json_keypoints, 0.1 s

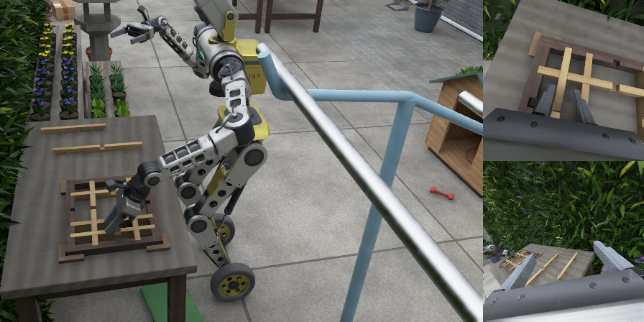R 380 -297 301, 79 61 -7, 60 -79 -6, 110. L 501 566 45, 59 -1 -81, 0 -100 1, 34. Base. Camera 512 1780 1047, -26 -80 -54, -96 27 8
{"right": {"points": [284.7, -369.3, 309.5, 340.5, -244.8, 304.8, 419.0, -348.2, 297.5]}, "left": {"points": [430.2, 566.9, 142.1, 500.7, 539.2, 45.3, 500.9, 593.2, 45.0]}, "base": [0.0, 0.0, 0.000]}

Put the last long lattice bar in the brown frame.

{"right": {"points": [284.7, -369.6, 309.4, 340.4, -245.1, 304.7, 419.0, -348.5, 297.4]}, "left": {"points": [431.9, 527.3, 173.1, 502.4, 499.6, 76.2, 502.5, 553.6, 76.0]}}
